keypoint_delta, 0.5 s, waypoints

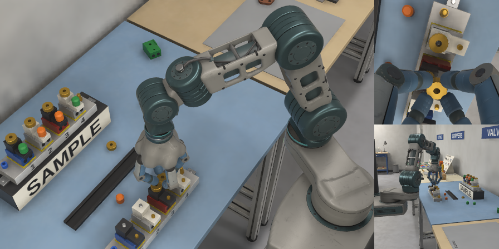R -62 1012 685, 0 100 0, 46 0 -89, 21, tips 0 -20 157, 20 0 156, 0 20 156, -20 0 157. Base. Camera 1149, 0 77 64, 100 0 0

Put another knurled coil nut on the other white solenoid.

R459500457492500469505500532t500509496i487500494m500486494r514500494 B500500500
